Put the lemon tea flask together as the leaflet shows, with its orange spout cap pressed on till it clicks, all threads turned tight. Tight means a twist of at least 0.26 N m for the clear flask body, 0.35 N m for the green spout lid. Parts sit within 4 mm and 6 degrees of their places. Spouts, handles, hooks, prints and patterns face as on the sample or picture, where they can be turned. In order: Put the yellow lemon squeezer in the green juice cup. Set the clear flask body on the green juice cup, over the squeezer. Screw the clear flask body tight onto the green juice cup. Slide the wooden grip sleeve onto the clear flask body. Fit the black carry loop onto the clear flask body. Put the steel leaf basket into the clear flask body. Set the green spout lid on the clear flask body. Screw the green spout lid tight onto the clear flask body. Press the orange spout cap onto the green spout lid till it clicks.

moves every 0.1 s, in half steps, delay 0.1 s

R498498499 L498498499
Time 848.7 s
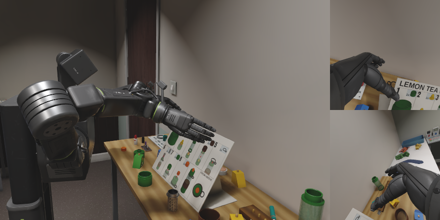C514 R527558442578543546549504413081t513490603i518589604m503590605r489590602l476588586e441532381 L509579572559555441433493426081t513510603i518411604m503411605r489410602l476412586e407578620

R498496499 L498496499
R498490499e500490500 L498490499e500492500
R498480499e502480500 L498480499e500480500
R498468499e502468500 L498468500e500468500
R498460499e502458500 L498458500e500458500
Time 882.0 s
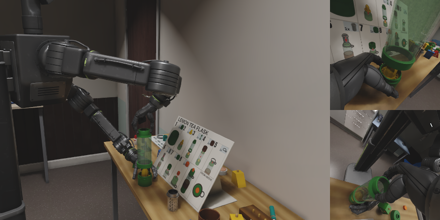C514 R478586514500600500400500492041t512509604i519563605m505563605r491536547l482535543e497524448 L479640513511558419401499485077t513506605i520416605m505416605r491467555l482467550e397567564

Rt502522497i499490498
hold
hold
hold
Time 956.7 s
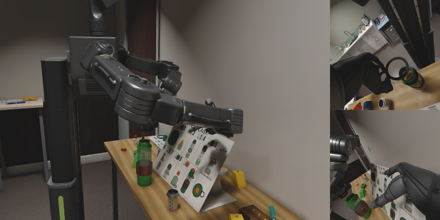C514 R530571481429549551558498582078t513493604i519581607m505586605r492534555l482533550e482532412 L483587505500600500584500554012t514478591i515445592m506462553r492464547l481465543e501536588

L498528500498504499500t500493497i501508496
Lt500495497i501506497
Lt500496498i501505498m500500501
L497500503500500500500r500500501l501501501
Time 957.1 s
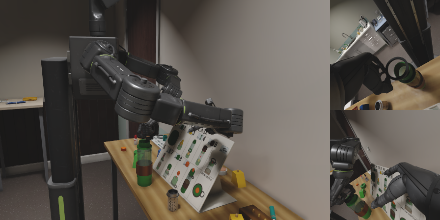C514 R530571481429549551558498581078t513493604i519581607m505586605r492534555l482533550e482532412 L483592505500600499586500552012t514478591i514445592m506462553r492464547l481465543e501538588

Lm500501502
Lr500501501
hold
hold
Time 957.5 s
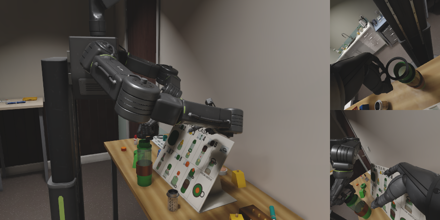C514 R530571481429549551558498581078t513493604i519581607m505586605r492534555l482533550e482532412 L483592505500600500586500552012t514478591i515445592m506463555r492465548l482466544e501538588

hold
hold
L497498503
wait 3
L497508503507500503500
L497518503514500505500
L495526503516500507500
L494526501514500505500
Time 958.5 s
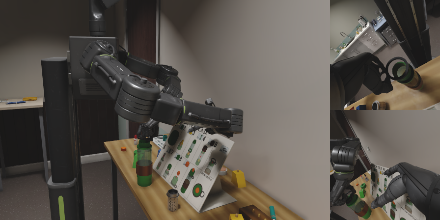C514 R530571481429549551558498581078t513493604i519581607m505586605r492534555l482533550e482532412 L483595506497600507586499552012t514478591i515445592m506463555r492465548l482466544e501539585

L496526501
L497524503504500501500
L497524503
L497524503
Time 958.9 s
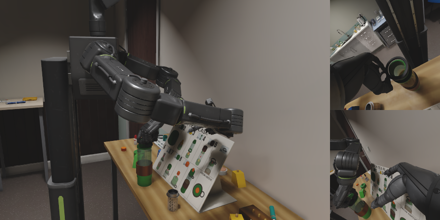C514 R530571481429549551558498581078t513493604i519581607m505586605r492534555l482533550e482532412 L483599506496599510586499552012t514478591i515445592m506463555r492465548l482466544e500541583

L499520502
L499516502
L498510500
hold
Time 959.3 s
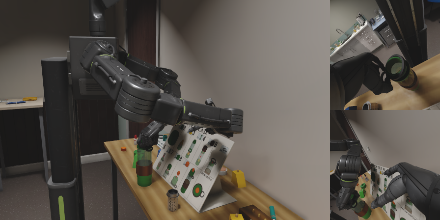C514 R530571481429549551558498581078t513493604i519581607m505586605r492534555l482533550e482532412 L483602506496599510586499552012t514478591i515445592m506463555r492465548l482466544e500542583

Li501506497
Lt500495498i501507497m500499499r500499499
Lt500494498i501508497l500499500
L497502503t500493497i501509496l500499499
L497498503493500497500t500492497i501510495m500500499
L497492505486500495500r500500499
L497488505478500493500
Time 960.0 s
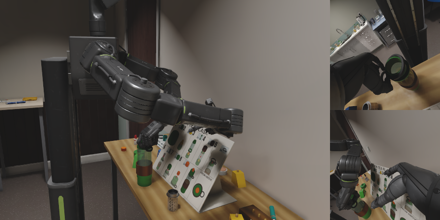C514 R530571481429549551558498581078t513493604i519581607m505586605r492534555l482533550e482532412 L483601506497600507586499552006t514475590i515450589m506462553r492464547l482465543e499542584

L495484505473500492500t501493498i501505499
L495484505473498492500t501496499i500502501
L495484505473498492500t501496499i500502501
Lt501497499i500503500
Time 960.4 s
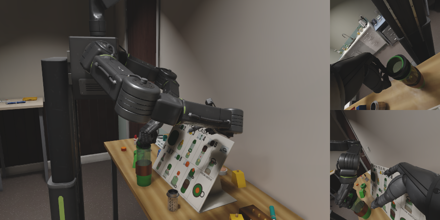C514 R530571481429549551558498581078t513493604i519581607m505586605r492534555l482533550e482532412 L483599506501600493585503552000t515469588i516455588m506462553r492464547l482465543e498543592

L497494503t500498500i500502500
Lt500497500i500503500
Lt499500503i499499503m499501510r500502509l501502508
Lt500498503i500501503
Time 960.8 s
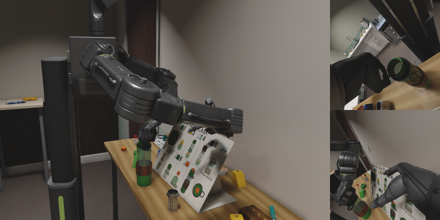C514 R530571481429549551558498581078t513493604i519581607m505586605r492534555l482533550e482532412 L483598506503599487585504552000t515467588i516457589m506462553r492464547l482465543e498543594

Ri499505499m499492500 Lt500497502l500502506
Rt500498500i497506498m499474493 Lt500496500r500500502
Rt500497499i495506497m499458475 Lt500497498i500503498m501500500
Rt500497499i495504498m500461464 Lt501494497i501507496m500500497r500500498l500500498
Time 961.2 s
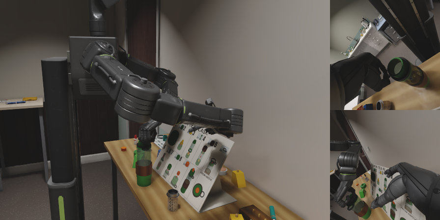C514 R530571481429549551558498581073t513492604i518586605m505569602r492534555l482533550e482532412 L483598506503599487585504552000t514465591i516456592m505464563r492466556l482467550e498543594

Rm501477468 Lt502492495i502509494m500500497r500500497l501500498
Li502508495m500500497
Ri499500500 Lm500500497r500500498l501499498
Rm500499495 Lr500500498
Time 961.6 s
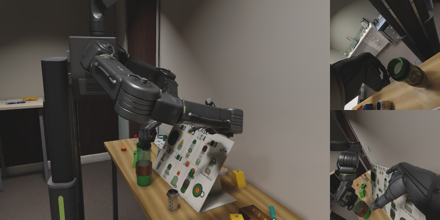C514 R530571481429549551558498581060t513490603i513589604m505537567r492534555l482533550e482532412 L483598506503599487585504552000t514465590i516457592m505464559r492466553l482467548e498543594

Lt501494496i501506496m500500497r500500498l500500498
R494506499498502499500t500509501i500490501m500500497 L499492502t501496497i501504497l500500499
R486526491494504491500t500515501i500484501 L499474502t500503499i500497499m500500501r500500501l500500501
R475550479488508484500t500515501i500485501 L496452501t500513500i499486500m500500504l500500503
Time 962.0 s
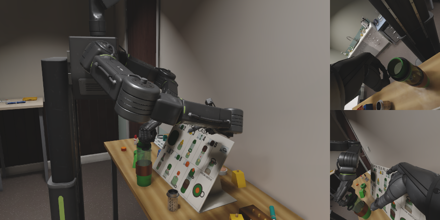C514 R529572481430549551558498581053t513494604i513583605m505537563r492534555l482533550e481532411 L483598506503599487585504552000t514466590i516457592m505463556r492466551l482467546e498543594

R466572471482512477500t500505501i500494501 L496430501t499516500i498482500r500501503
R459588465478514475500t500502500i500497500 L496416501t499514501m500499503l500500503
R454596462475516473500t500505500i500496500 L496406501m500500503r500500502
R453600460475516473500t500514499i500488499m500500498r500500499l501500499 L497406503l500500501
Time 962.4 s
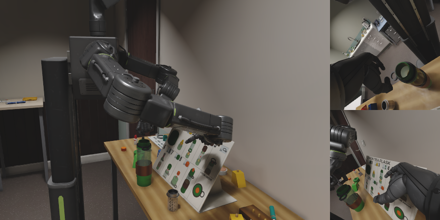C514 R524585475441563550564499577038t513504605i513573605m505537562r492534555l482533550e473530406 L483586506503599487585504552017t514481590i514440591m505463560r492467554l482467549e500536595

R453600460473516473500t500499500i499500500m501500500r500500501l501500500 L499412502
R456596463474516475500t500499500i500503500m500500501 L499424502i500501500r500500501
R459588467476514477500m500500501r500500501 L499438502
R464578469479512480500 L497454503
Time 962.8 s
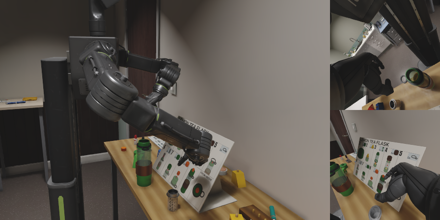C514 R517603468456578545571500570033t513508605i512570605m506537563r492534556l482533550e466528403 L483571506503599487585504552018t513482591i514439591m505464562r492467555l482467550e502529595

R469566474479510482500 L496474501
R475552479482508486500 L496488501
R480538486488506491500
R486526491492504494500
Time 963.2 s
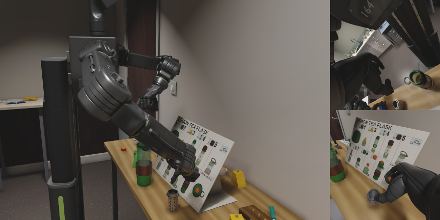C514 R513615463467587537575500566034t513508605i513572605m505537563r492534556l483533550e464528403 L483566506503599487585504552018t513482591i514440591m505464562r492467555l482467550e503527595

L499500502
hold
hold
hold
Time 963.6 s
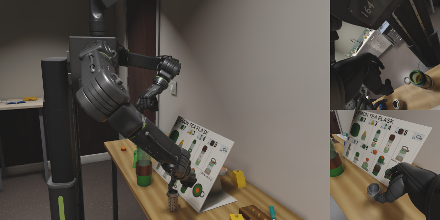C514 R512618462469588536576500565034t513508605i513572605m505537563r492534556l483533550e464528403 L483566506503599487585504552018t513482591i514440591m505464562r492467555l482467550e503527595

hold
hold
R497498505
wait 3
R494514508
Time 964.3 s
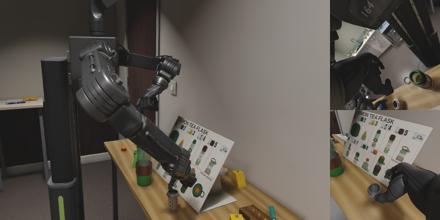C514 R512618463469588536576500565034t513508605i513572605m505537563r492534556l483533550e464528403 L483566506503599487585504552018t513482591i514440591m505464562r492467555l482467550e503527595

R489532515
R486542520
R486542518498502499500
R485536516e511522510
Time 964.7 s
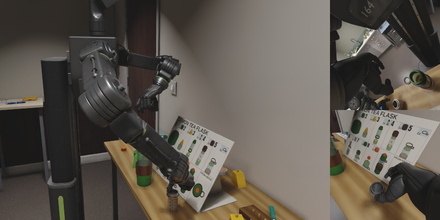C514 R510624465469588536576500565034t513508605i513572605m505537563r492534556l483533550e465533404 L483566506503599487585504552018t513482591i514440591m505464562r492467555l482467550e503527595

R485528514
R490516511
R495508505
hold
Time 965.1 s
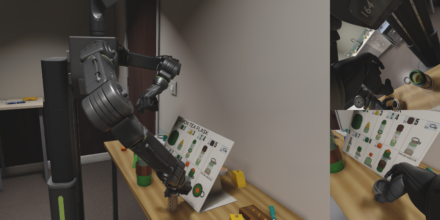C514 R508628467470588536576500564034t513508605i513572605m505537563r492534556l483533550e466535405 L483566506503599487585504552018t513482591i514440591m505464562r492467555l482467550e503527595

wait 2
Rt500503500i500497500
Rt500505500i500494500
hold
Rt500504500i500495500
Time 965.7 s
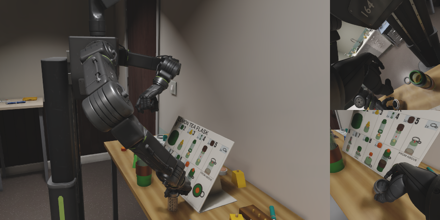C514 R508628467470588536576500564029t513511605i513568605m505537563r492534556l483533550e466535405 L483566506503599487585504552018t513482591i514440591m505464562r492467555l482467550e503527595

R498498500500502500500t500504500i500495500
Ri500495500
Rt500504500
R499498502498502500500t500505500i500495500
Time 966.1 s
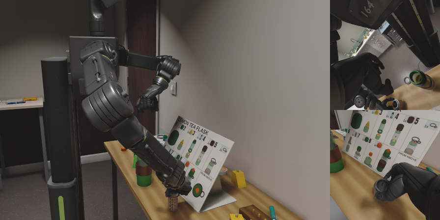C514 R509628467470588536577500564024t513514605i513563605m505537563r492534556l483533550e466535405 L483566506503599487585504552018t513482591i514440591m505464562r492467555l482467550e503527595

Rt499500500i500498500
R499496502t499505499i500495499r500500499
R499480502500498500500t500510498i501490498m500500497r500500498l500500498
R499458504502496500500t501515497i501487497r500500497
